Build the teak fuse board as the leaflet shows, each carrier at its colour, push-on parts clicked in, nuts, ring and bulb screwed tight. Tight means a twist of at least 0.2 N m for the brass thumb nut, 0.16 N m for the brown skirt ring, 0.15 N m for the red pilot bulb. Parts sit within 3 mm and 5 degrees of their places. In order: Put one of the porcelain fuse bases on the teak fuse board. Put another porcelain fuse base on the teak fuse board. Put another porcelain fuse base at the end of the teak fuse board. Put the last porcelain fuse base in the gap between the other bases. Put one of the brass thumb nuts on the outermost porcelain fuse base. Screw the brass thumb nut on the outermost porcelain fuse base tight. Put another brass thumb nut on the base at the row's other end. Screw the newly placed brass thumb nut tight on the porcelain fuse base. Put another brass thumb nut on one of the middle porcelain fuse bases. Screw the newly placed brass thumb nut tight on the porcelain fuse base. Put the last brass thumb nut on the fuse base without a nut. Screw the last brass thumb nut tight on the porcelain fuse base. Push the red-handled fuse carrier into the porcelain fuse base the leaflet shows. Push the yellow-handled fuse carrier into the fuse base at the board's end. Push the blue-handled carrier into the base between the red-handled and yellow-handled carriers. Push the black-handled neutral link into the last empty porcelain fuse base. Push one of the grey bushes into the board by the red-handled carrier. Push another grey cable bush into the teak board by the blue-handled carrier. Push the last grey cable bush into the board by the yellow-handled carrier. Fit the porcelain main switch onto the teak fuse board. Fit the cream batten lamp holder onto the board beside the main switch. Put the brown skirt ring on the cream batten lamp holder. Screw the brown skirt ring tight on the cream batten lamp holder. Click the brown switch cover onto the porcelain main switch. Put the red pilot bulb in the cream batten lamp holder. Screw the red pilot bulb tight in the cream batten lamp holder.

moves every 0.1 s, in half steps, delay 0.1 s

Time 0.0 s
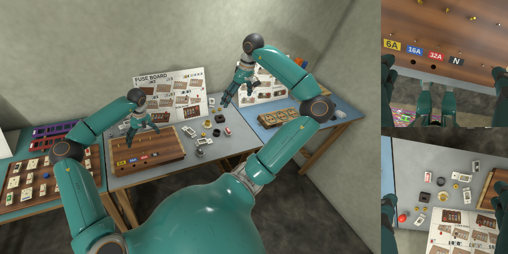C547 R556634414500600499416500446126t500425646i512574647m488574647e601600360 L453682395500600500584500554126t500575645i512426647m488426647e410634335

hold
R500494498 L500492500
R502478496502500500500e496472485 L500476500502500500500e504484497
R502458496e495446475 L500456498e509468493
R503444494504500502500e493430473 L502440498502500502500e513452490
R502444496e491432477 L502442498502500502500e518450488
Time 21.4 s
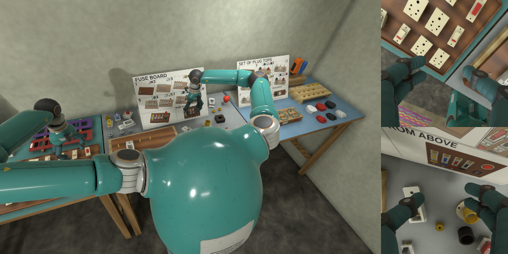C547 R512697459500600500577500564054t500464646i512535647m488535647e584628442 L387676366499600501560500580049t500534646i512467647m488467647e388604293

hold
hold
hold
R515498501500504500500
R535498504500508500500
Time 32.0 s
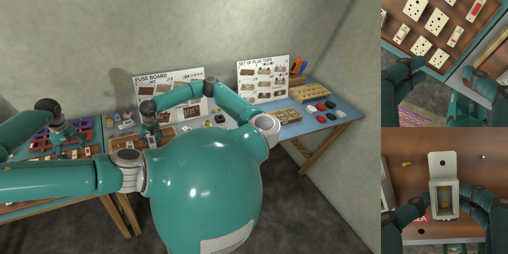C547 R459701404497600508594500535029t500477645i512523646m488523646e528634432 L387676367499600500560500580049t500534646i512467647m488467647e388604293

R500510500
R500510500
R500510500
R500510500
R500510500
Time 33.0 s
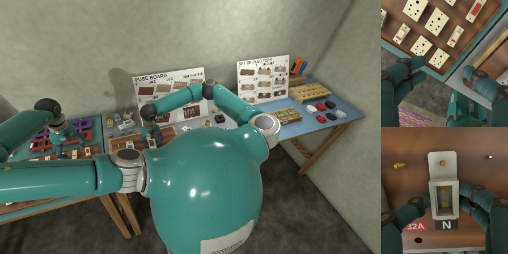C547 R459706404497600509594500535029t500477645i512523646m488523646e528636431 L387676366499600500560500580049t500534646i512467647m488467647e388604293

hold
R500500500
hold
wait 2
Rt500531486i500474489m500474490 L501500503
Rt500516495i500487496m500487497 L507504515500502500500t500509500i500491500m500492500
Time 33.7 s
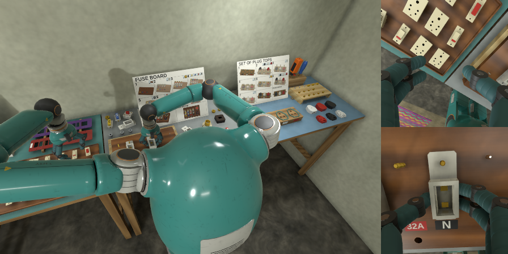C547 R459706404497600508594500535029t500477645i512523646m488523646e528636431 L387676367499600500560500580049t500534646i512467647m488467647e388604293

R501498498t500499500i500500501m500500501 L513508535500504500500t500511500i500490500m500490500
Rt500499500i500502500m500502500 L521514559500506500500
R500496500t500498500i500503500m500503500 L530520580500508500500
R500482500t500497499i500503499m500503499 L539524596500510500500
R506462502t500494500i500506500m500507500 L542526610500512500500
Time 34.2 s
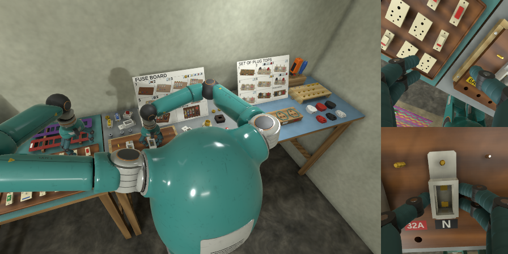C547 R459705404497600508594500535034t500474645i512526647m488526647e528636432 L391679378500600500564500577069t500544646i512458647m488458647e383608305

R529450515500508500500t500494500m500506500 L543528614500514500500
R555448529498516499500 L545530613500512500500e499540623
R585454542496524499500i500502500 L547530616502512501500e512534622
R607464551496530499500 L547528616502514501500
R616472554498532499500i500501500 L545528613502514501500
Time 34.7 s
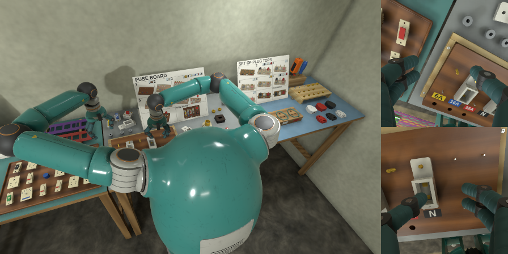C547 R470694410498600508597500525046t500468645i512531647m488532647e539629437 L403687408500600500572500569070t500544646i512458647m488458647e380620338

R618478555498532499500 L544532610500512500500
R618480555496530499500 L540530605502512501500
R618480555496530499500 L537528595502510501500
R620480551496532499500 L529524577502508501500
R623480548498532499500 L521522557502506501500
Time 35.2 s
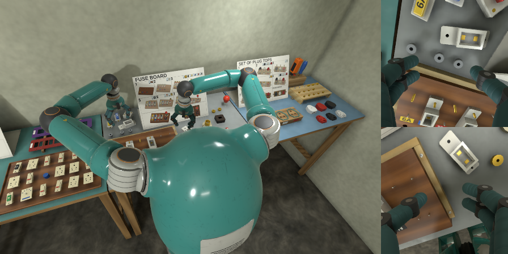C547 R502687425499600506600501497047t500467645i512532647m488532647e574625443 L414695437500600499579500561070t500544646i512458647m488458647e392629366

R623480542498530499500 L514520537502504501500
R626480539498530499500 L509518527502504501500
R629480533496532499500 L504514517
R627480530496532499500e617464426 L504508508
R629480525498532499500 L501504503
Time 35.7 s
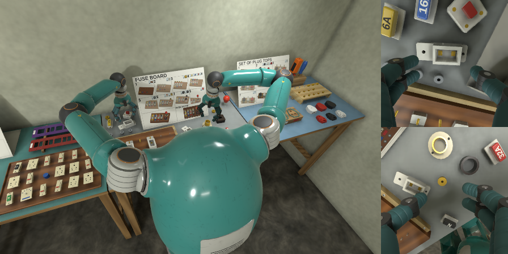C547 R539681437501600503594500465047t500467645i512532647m488532647e616617428 L418700448500600500582500557070t500544646i512458647m488458647e399633376

R629480520498532499500
R630480519497530501500
R632482519497530501500
R624484516498530499500
R614488515498528499500
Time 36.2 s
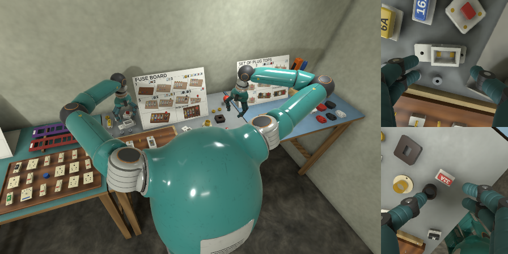C547 R570677442500600501581500442047t500467645i512532647m488532647e635610405 L419700448500600500582500557070t500544646i512458647m488458647e399633376

R596494512500522500500
R573500510500516500500
R547506507500510500500
R525508503500506500500
R510506502
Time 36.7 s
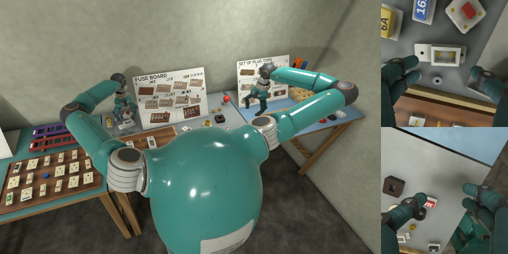C547 R593676445500600500569500428047t500467645i512532647m488532647e642604389 L419700448500600500582500557070t500544646i512458647m488458647e399633376

hold
hold
hold
L499510502
L499520502
L501534503498500499500
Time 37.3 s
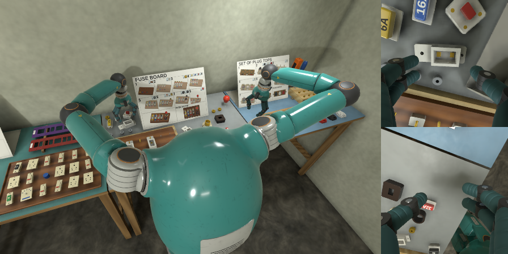C547 R594676445500600500569500427047t500467645i512532647m488532647e642604389 L418701448500600500582500557070t500544646i512458647m488458647e400633376

L501544503
L502544501
L500534500
L500524500
L500514500
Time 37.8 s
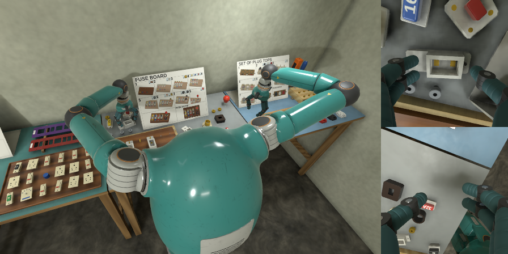C547 R594676445500600500569500427047t500467645i512532647m488532647e642604389 L419712448500600499582500557070t500544646i512458647m488458647e401639377

hold
L500502500
hold
hold
L500502500t500495500i500505500m500505500
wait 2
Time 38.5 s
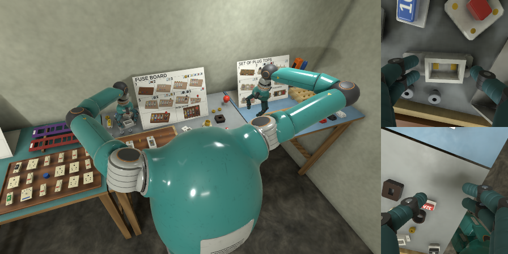C547 R594676445500600500569500427047t500467645i512532647m488532647e642604389 L419713448500600500582500557068t500544646i512458647m488458647e401640377

Lt500495500i500505500m500505500
Lt500495500i500505500m500505500
Lt500495500i500505500m500505500
Lt500495500i500505500m500505500
Lt500495500i500505500m500505500
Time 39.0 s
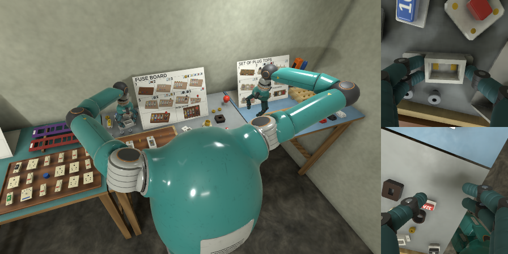C547 R594676445500600500569500427047t500467645i512532647m488532647e642604389 L419713448500600500582500557052t500535646i512466647m488466647e401640377

Lt500498500i500505500m500505500
Lt500492498i500505499m500505499
Lt500478493i500515496m500515496
Lt500466487i500525492m500525492
Lt500464485i500527491m500527491
L500500500t500464485i500529490m500529490
hold
L500498500
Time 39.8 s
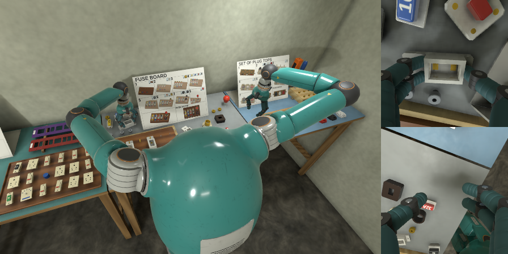C547 R594676445500600500569500427047t500467645i512532647m488532647e642604389 L419713448500600500582500557045t500531645i512469647m488469646e401640377

L500492500
L498482499
L494470498500504500500
L486462493500510500500
L468458482500518500500
L447460470500528500500
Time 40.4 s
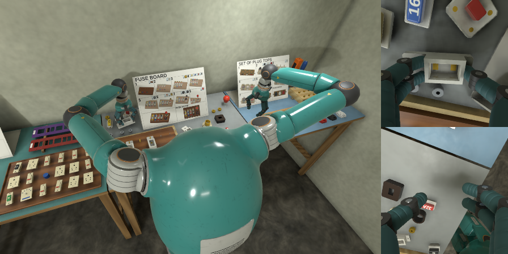C547 R594676445500600500569500427047t500467645i512532647m488532647e642604389 L417707448500600500584500555045t500531645i512469647m488469647e400637376

L426460458500540500500
L409458447500550500500
L400460441498552499500
L398464441498552499500
L403462434500554500500
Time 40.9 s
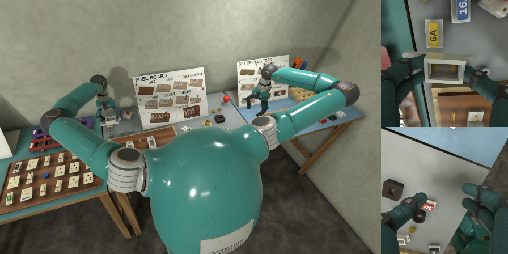C547 R594676445500600501569500427047t500467645i512532647m488532647e642604389 L397697436500600500598500520045t500531645i512469647m488469647e389630362

L418458427500554500500
L453450414500554500500
L494444408500554500500
L542448415497552501500e486456418
L577456426497552501500
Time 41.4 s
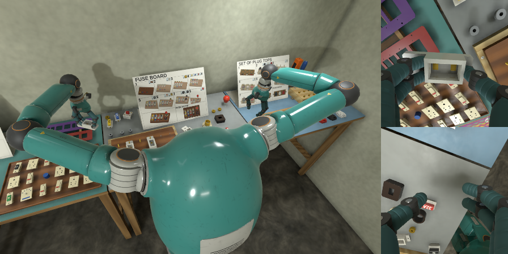C547 R594676445500600500569500427047t500467645i512532647m488532647e642604389 L381684415500600501596500471045t500531645i512469647m488469647e381622340

L600466439498552499500
L606478446498552499500
L609498447498554499500
L604520451498552499500
L587552462499550497500
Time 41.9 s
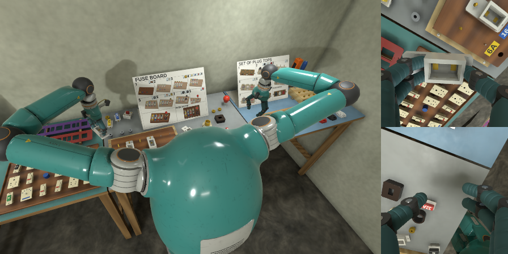C547 R594676445500600500569500427047t500467645i512532647m488532647e642604389 L405677398499600500571501429045t500531645i512469647m488469647e380615328

L564572473499546497500
L536574484498538499500e497524514
L517562494500530500500
L507544498501518498500
L503528499501508498500
